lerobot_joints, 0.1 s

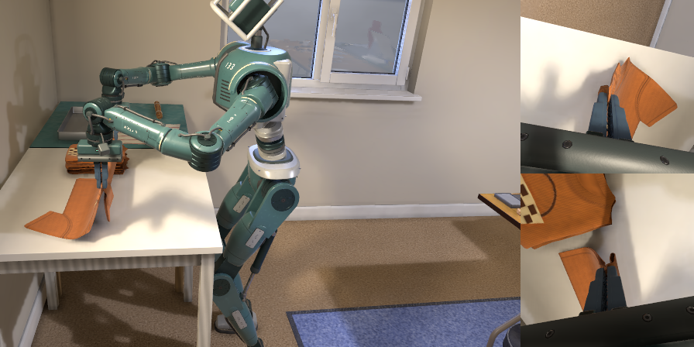R joints 77 15 -76 80 -105 98 -28, 503 -37 948, 0 0 -100, -100 -1 0, 4. L joints 58 53 -48 89 71 -104 -63, 496 353 948, 0 -1 -100, 100 0 0, 4. Torso joints 409. Base. Camera 320 1622 1526, -19 -90 -39, -98 17 8
{"right_j1.pos": 76.9, "right_j2.pos": 15.1, "right_j3.pos": -75.9, "right_j4.pos": 80.1, "right_j5.pos": -104.7, "right_j6.pos": 98.1, "right_j7.pos": -28.3, "right_grip.pos": 3, "left_j1.pos": 57.9, "left_j2.pos": 53.1, "left_j3.pos": -48.2, "left_j4.pos": 88.8, "left_j5.pos": 70.7, "left_j6.pos": -103.7, "left_j7.pos": -63.3, "left_grip.pos": 3, "t1.pos": 408.9, "forward.pos": 0.0, "left.pos": 0.0, "turn_left.pos": 0.0}

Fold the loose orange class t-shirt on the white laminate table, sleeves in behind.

{"right_j1.pos": 75.1, "right_j2.pos": 16.6, "right_j3.pos": -76.1, "right_j4.pos": 84.4, "right_j5.pos": -106.5, "right_j6.pos": 97.4, "right_j7.pos": -25.8, "right_grip.pos": 4, "left_j1.pos": 54.9, "left_j2.pos": 55.5, "left_j3.pos": -47.6, "left_j4.pos": 92.5, "left_j5.pos": 71.1, "left_j6.pos": -101.3, "left_j7.pos": -62.0, "left_grip.pos": 0, "t1.pos": 409.4, "forward.pos": 0.0, "left.pos": -0.1, "turn_left.pos": 0.0}
